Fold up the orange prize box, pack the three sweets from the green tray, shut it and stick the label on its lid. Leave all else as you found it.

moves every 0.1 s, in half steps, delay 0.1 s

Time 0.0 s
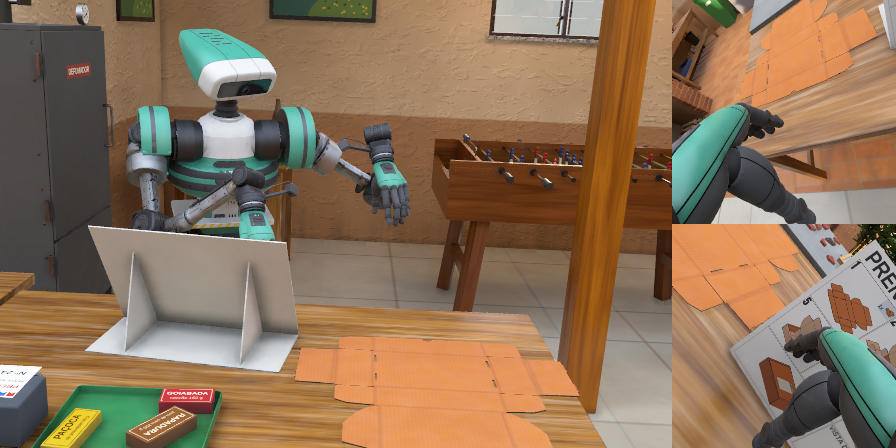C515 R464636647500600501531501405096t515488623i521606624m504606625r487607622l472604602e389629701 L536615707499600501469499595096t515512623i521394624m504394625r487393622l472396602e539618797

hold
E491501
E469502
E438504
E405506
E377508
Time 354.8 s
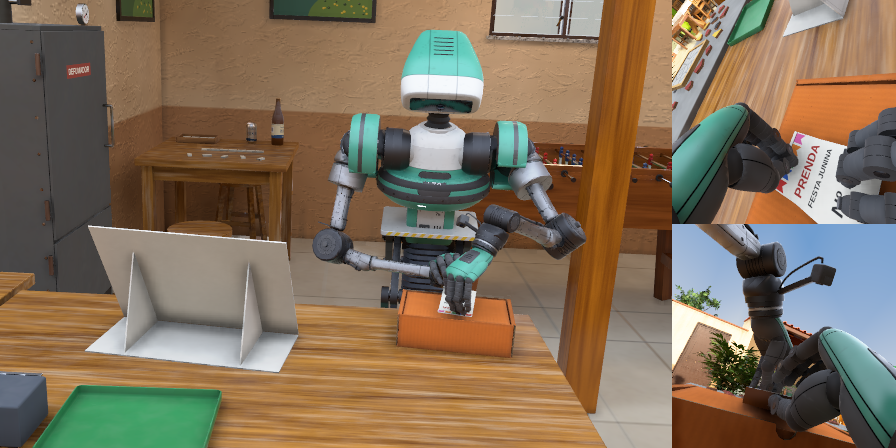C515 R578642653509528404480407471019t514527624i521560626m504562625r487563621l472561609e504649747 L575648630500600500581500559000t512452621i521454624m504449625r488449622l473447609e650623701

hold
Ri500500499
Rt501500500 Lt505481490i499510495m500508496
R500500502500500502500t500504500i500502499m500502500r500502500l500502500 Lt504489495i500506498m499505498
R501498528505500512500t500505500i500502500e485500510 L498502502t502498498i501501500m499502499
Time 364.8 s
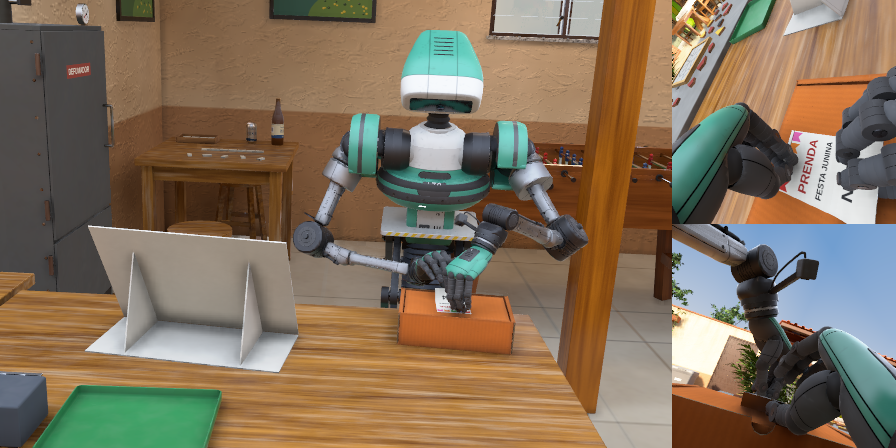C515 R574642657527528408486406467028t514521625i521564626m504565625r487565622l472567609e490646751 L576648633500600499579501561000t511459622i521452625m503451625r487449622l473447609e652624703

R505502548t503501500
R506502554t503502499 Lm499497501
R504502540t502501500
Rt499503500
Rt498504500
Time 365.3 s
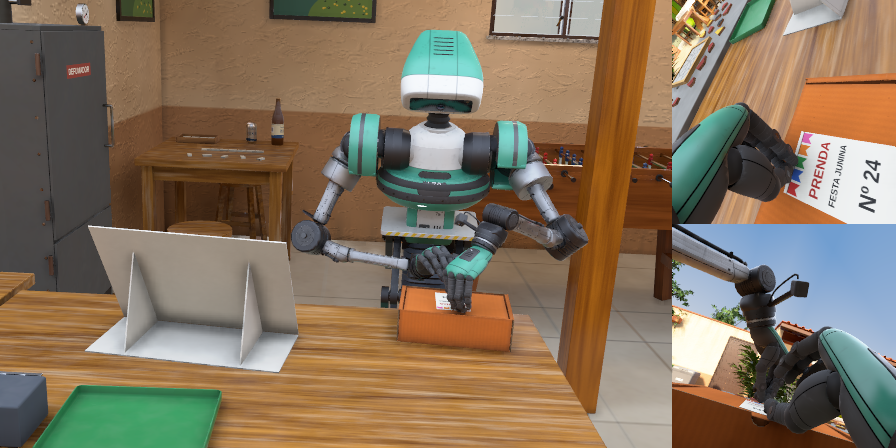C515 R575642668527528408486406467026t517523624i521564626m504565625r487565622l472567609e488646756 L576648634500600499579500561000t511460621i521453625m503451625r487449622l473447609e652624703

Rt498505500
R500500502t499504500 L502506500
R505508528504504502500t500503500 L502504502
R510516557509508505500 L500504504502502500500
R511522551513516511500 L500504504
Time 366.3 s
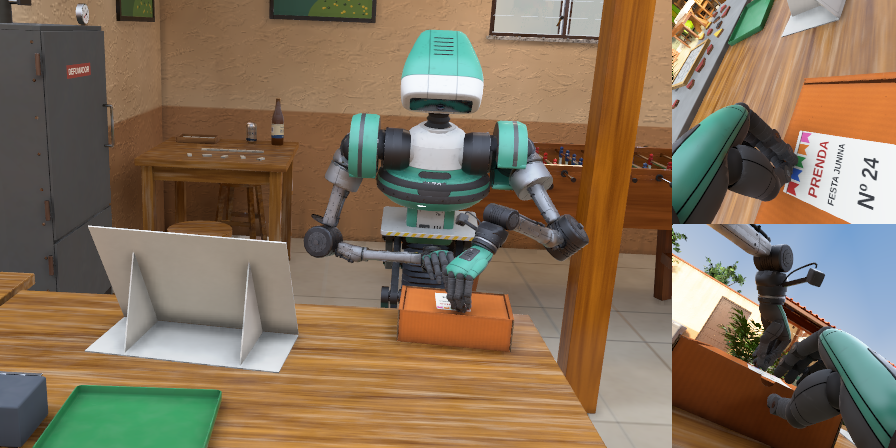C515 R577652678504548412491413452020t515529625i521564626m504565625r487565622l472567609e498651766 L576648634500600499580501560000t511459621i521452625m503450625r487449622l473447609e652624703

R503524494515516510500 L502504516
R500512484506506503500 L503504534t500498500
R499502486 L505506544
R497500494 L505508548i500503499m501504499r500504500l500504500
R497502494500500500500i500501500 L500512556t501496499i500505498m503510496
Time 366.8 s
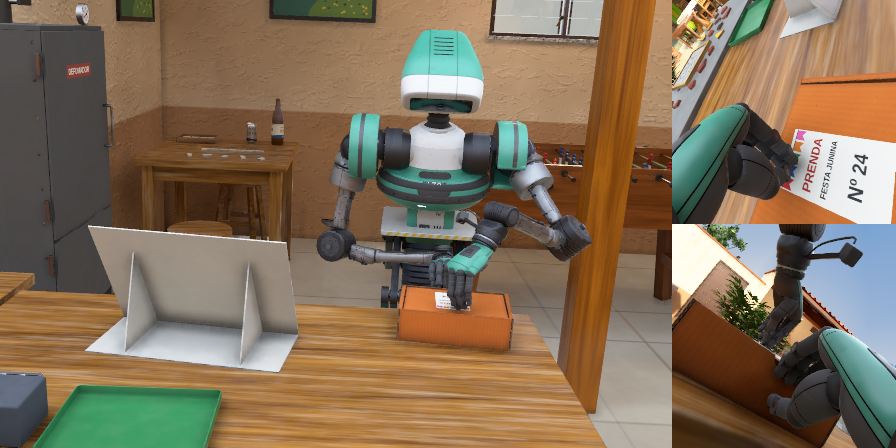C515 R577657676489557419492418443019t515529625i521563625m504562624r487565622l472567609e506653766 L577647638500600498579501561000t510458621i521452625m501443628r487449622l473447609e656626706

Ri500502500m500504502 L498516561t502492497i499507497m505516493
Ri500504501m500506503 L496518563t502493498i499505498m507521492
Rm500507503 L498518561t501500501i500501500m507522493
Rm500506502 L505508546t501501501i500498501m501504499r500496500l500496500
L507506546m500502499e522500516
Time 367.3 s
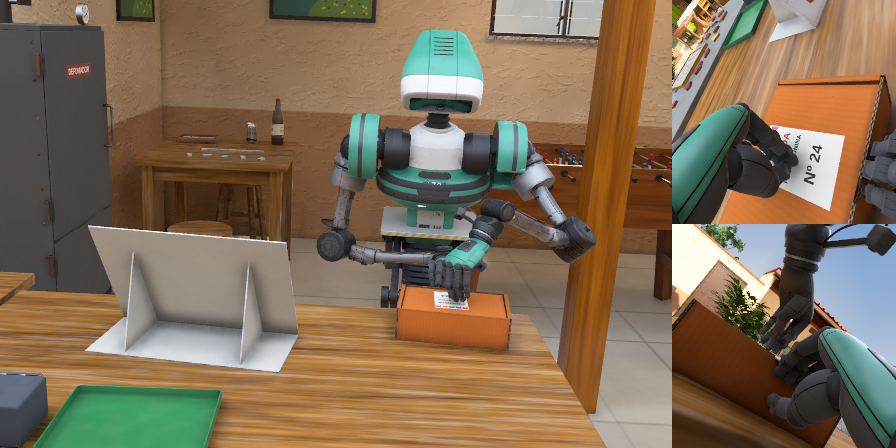C515 R577657676489557418492418444019t515529625i521564625m504563625r487565622l472567609e506654766 L577648652500600498580501560000t510457621i521453624m504449626r487453622l473451609e661628712

L505506546504500500500e524500518
L504504542
L502494524
Ri501501500 L500484500
Ri500499500 L491480475i500501500
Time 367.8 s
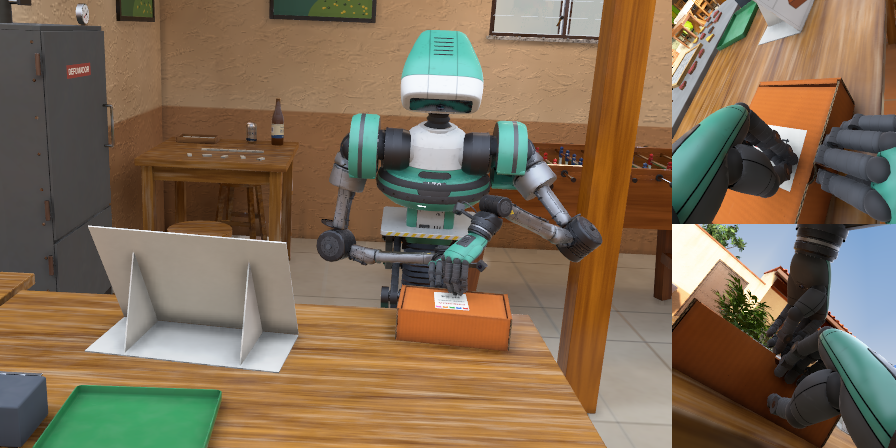C515 R577658676489557419492418443021t515529625i521565626m504565626r487565622l472567609e506654766 L578648662500600499580500560000t510458622i521452625m503448626r487449622l473447609e666628715

L486486457
L481492448
L480494446
Rm500502501 L481496448
L479502448
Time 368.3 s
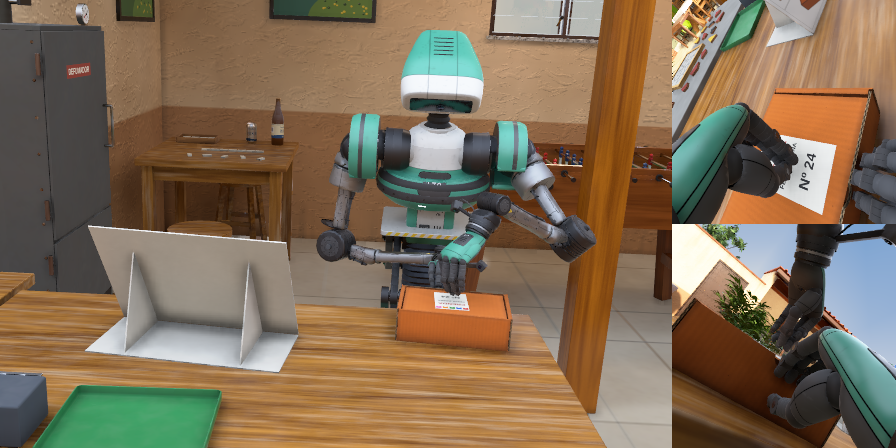C515 R577658676489557419492418443021t515529624i521564626m504565626r487565622l472567609e506653766 L574644651500600500580500560000t510458622i521452625m503448626r487449622l473447609e659627708

L479506448
Rm500501500 L479506450
L484512461
L494520479
L499514492
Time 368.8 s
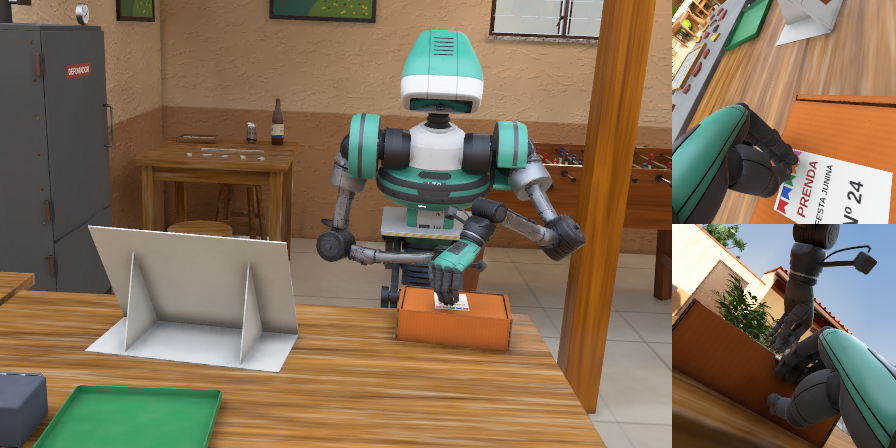C515 R577657676489557419492418443021t515529624i521564626m504565626r487565622l472567609e506653766 L569646638500600501580500560000t510458622i521452625m503448626r487449622l473447609e649624702

L500506498
hold
hold
Rm501500500 L504504522
Rm500499500 L508504541m500501500
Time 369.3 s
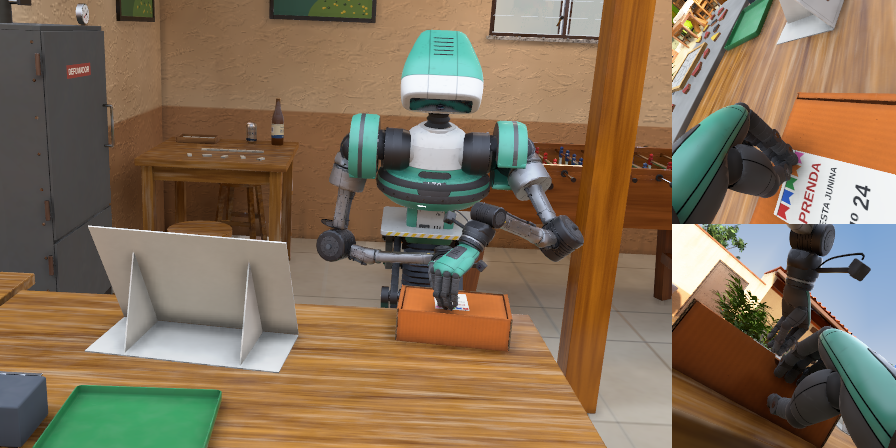C515 R577657676489557419492418443021t515529624i521564626m504565626r487565622l472567609e506653766 L569648637500600500580500560000t510458622i521452625m503449626r487449622l473447609e649625702

L508506555i500503499m501505499r500504500l500504500
Ri500501500 L504510562
Rm500503501 L503516566i500503499m504516494
Ri501503500m500505502 L501518568t502499500m505522492
Ri501504500m500506502 L501518568
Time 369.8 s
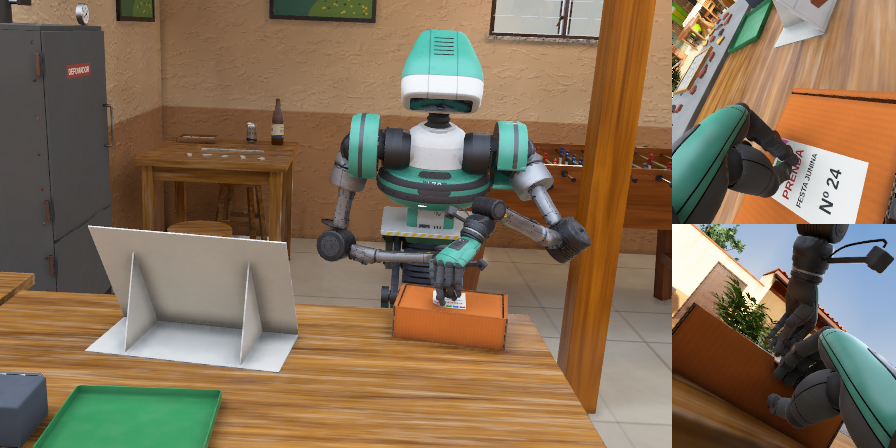C515 R577657677489556418492417444017t515529625i521562625m504560623r487563621l472567609e506653766 L571646648499600496579503562003t510458622i521453624m498427633r487453622l473451609e655627707

Rm500506502 L508512557i499499500m502511495r500496500l500496500
Ri500503501m500507503 L505514564i499501500m504518494r500500499l500498500
Ri500503501 L503514564i500502499r500501500l500501500
Rm500509504r501502501 L497504545
Ri500504501r501503501 L494494519i500501500m511531492r500499500l500501500
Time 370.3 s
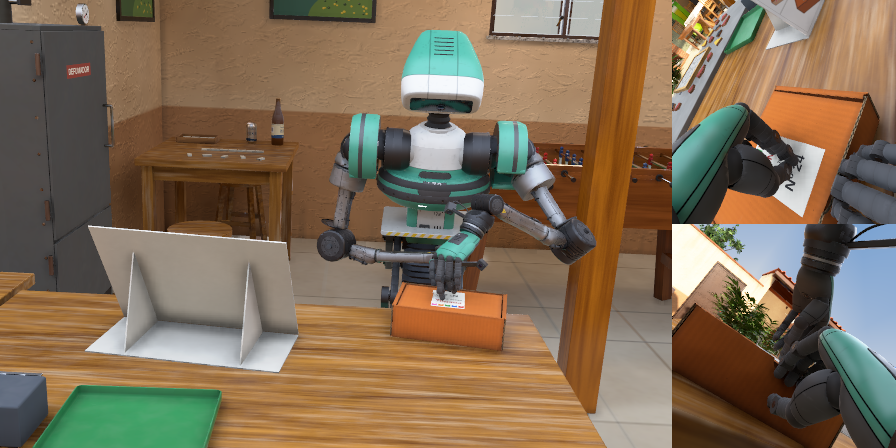C515 R577657677489556418492417445019t515529625i521564625m504562624r487564621l472567609e506654767 L572647661500600497579502561000t510458622i521453624m499436631r487453622l473450609e661629713

Rm500508503 L507486475i500502499m504517493r500501500l500501500
Rm500508503 L516486456r500501500
Ri500499500r499500500 L522486445r500501500
Rm500501500r499499500 L524490443i499499501m501503498r500496500l500496500
Ri500498500m500499500 L522498441
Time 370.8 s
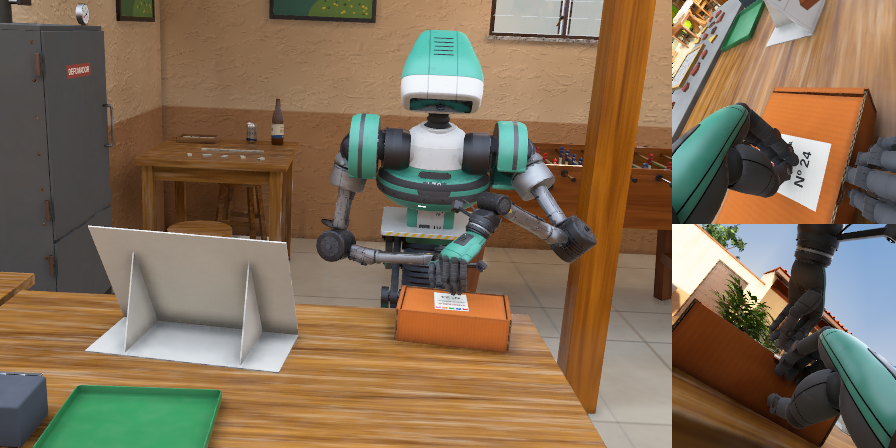C515 R577658676489557419492418444023t515529624i521566625m504569627r488566622l472567609e506654766 L576644651500600500580500560000t511458622i522454624m503449626r487454622l473451609e660627710

L520504442
Rm500497499 L518506442
Rm500497499 L517508446
Rm500497499 L510514463
Rm500498499 L504518483
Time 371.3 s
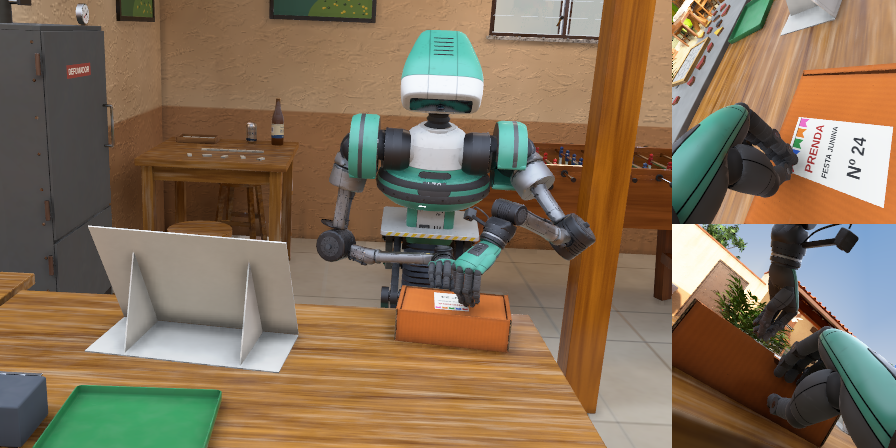C515 R577658675489557419492418443021t515529625i521564625m504566626r487565622l472567609e506653766 L581646636500600500580500560000t511458622i521452625m504448626r487449622l473447609e657624706

L501514514
L506508540
L507508552
L508506554
L508506554
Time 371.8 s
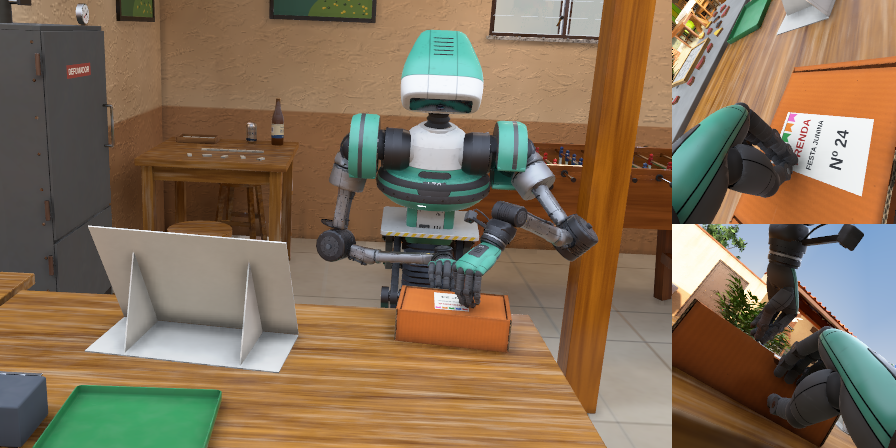C515 R577658676489557419492418443020t515529625i521564625m504564625r487565622l472567609e506653766 L582648643500600499580501560000t511458622i521452625m504449626r487449622l473447609e661626709

L507506552
L507506552
L506506554m500502499
L508506554
L507506550
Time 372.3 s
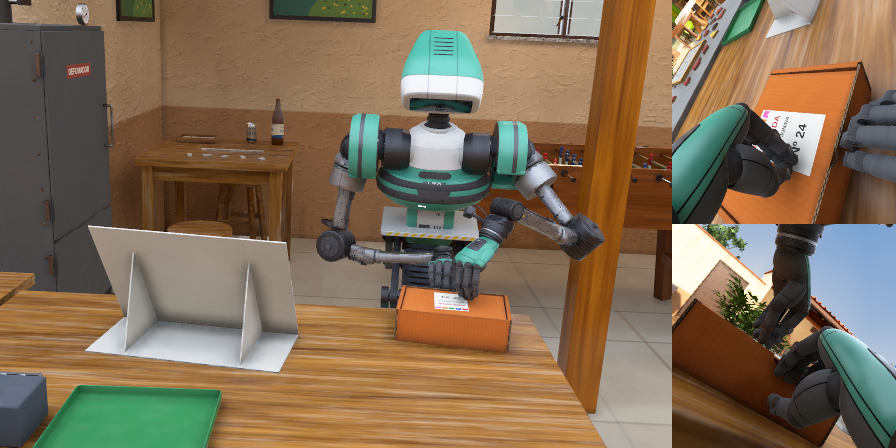C515 R577658675489557419492418443020t515529625i521564625m504564625r487565622l472567609e506653766 L584648656500600499580501560000t511458622i521452625m504449626r487449622l473447609e667627716

L503504532
L501504514
hold
hold
R501484526t500498500i500503500m500503500r500503500l500503500 L506462501502502500500
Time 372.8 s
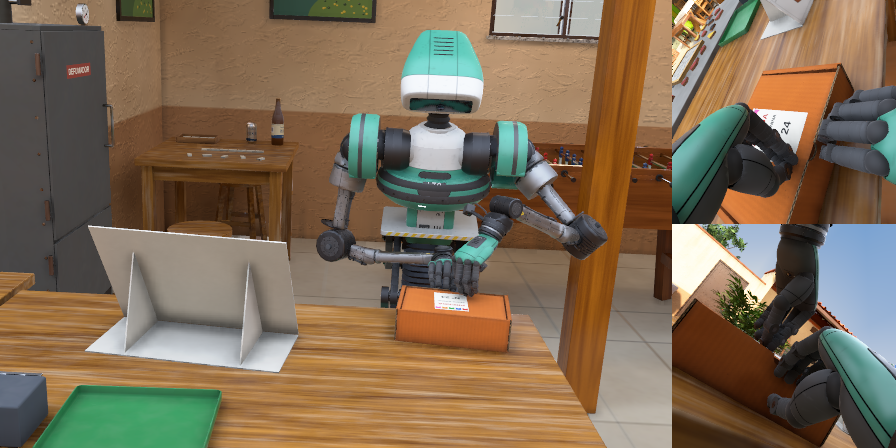C515 R577658675489557419492418443020t515529625i521564625m504564625r487565622l472567609e506653766 L584648661500600499580500560000t511458622i521452625m504449625r487449622l473447609e670628719

R497470549 L514424499502504500500t501499500
R482460544t500495500i500505500m500505500r500505500l500505500 L533426493500504500500t501501500i500498500m500500499r500498500l500498500
R468460525t500498500i500502500m500502500r500502500l500502500 L551454491t501504500i500495500m500497499r500496500l500496500
R461460514t500495500i500505500m500505500r500504500l500505500 L559474488t501510500i501489501m500491500r500492500l500493500
R459460512t500498500i500501500m500501500r500501500l500502500 L561484488t501506501i500493501m500495500r500495500
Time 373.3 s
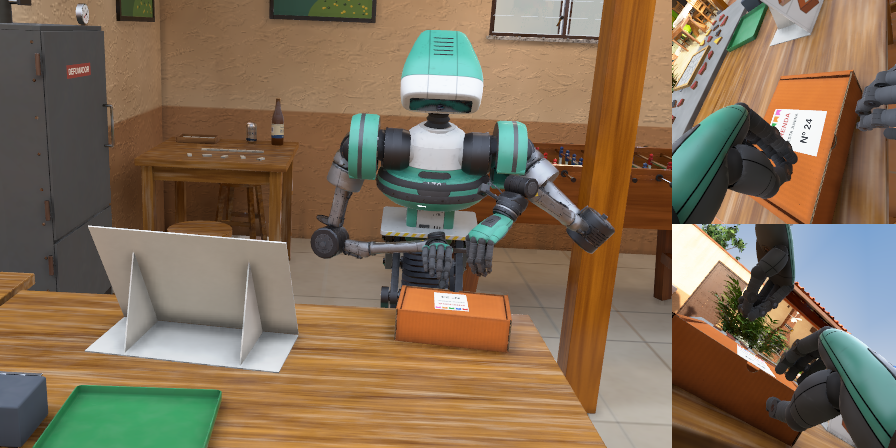C515 R572649684489557419492418443028t515525625i521569626m504569625r487569622l472571609e502653771 L593634660500600500581501558000t511460622i521449625m504447625r487447622l473445609e674622716

R459458512t500494500i500505500m500505500r500505500l500505500e462488506 L561486488502500498500t501509501i500490500m500492500r500491500l500493500
R461460510 L559486490t501505501i500495500m500496500r500495500l500494500
R477476506 L559486488t502508501i500491500m500492500r500492500l500492500
R492492503 L561486488t502503501i500496500m500497500r500497500l500496500
L561486488t501506501i500493500m500494500r500493500l500493500
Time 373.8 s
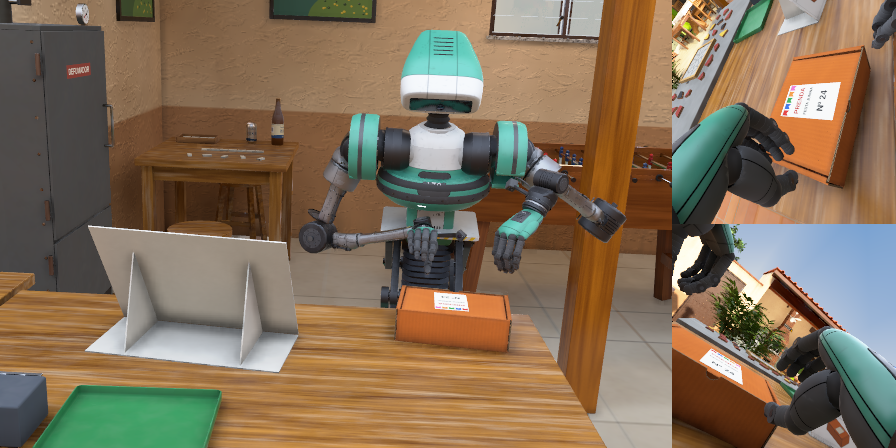C515 R564640687490557419492418443039t515520625i521574626m504574625r487574622l472576609e493650773 L609630657500600500581500558020t513471623i521436625m504436625r487436622l473434609e683616722

L555488490
L534490495t501503500m500496500
hold
hold
hold
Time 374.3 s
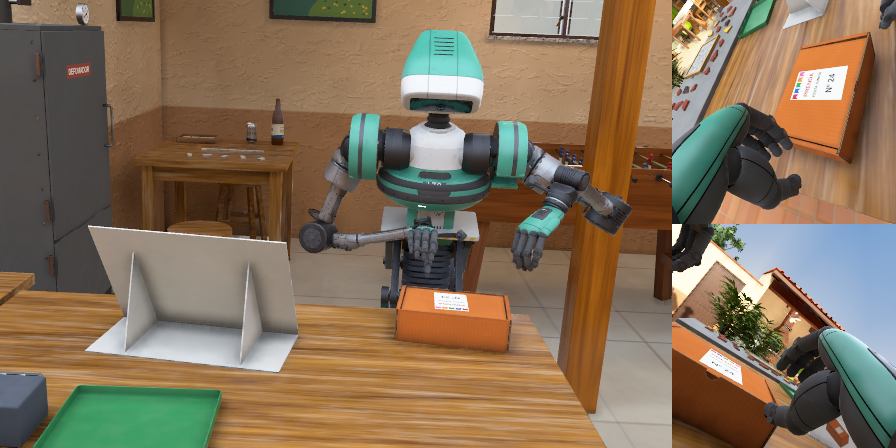C515 R564640687489557419492418443040t515519625i521574626m504574625r487574622l472576609e493650774 L619627655500600500581500558030t514475624i521431625m504431625r487430622l473428609e688612727

hold
L500500500
hold
hold
hold
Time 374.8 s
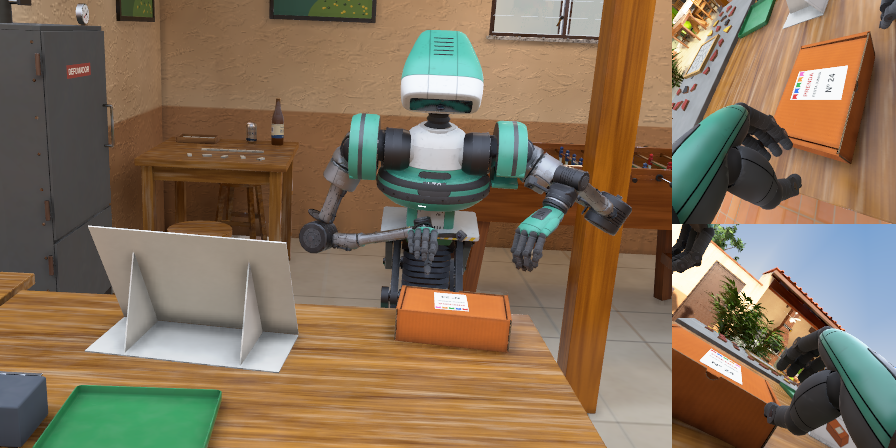C515 R564640687489557419492418443040t515519625i521574626m504574625r487574622l472576609e493650773 L619627655500600500581500558030t515475624i521431625m504431625r487430622l473428609e688612726

hold
hold
hold
hold
hold
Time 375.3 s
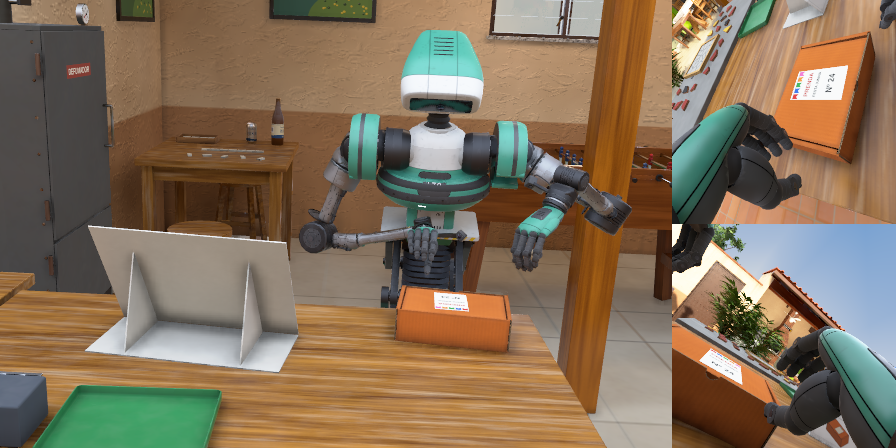C515 R564640687489557419492418443040t515519625i521574626m504574625r487574622l472576609e493650773 L619627655500600500581500558030t515475624i521431625m504431625r487430622l473428609e688612726

done
